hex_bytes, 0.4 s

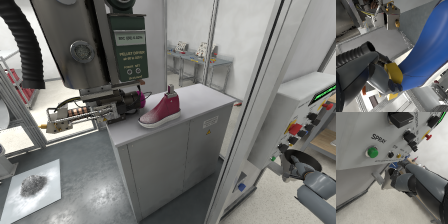R 622 640 423, 16 96 22, 55 -27 79, 0, tips 34 82 88, 33 143 96, 6 40 65, -13 37 59. L -827 294 475, -84 36 41, -51 -25 -83, 51, tips 22 -12 124, 27 -80 125, 6 -79 125, -15 -76 121. Base. Head 18 32. Camera 746, 0 53 85, 100 0 0

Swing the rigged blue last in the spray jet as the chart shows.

800800800800800800FFF8008008008008008008008008008008008008816DE78DA9C78EA729E8800800800800800800800800800800800800800800800800800
